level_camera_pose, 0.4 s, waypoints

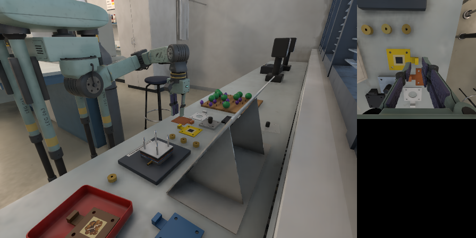R -4 298 730, -1 100 0, -82 0 57, 25. Base. Camera 386, 0 42 91, 100 1 0
R499575432499600500418500557025 B500500500

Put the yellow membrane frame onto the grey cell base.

R500590435500600500418500557026
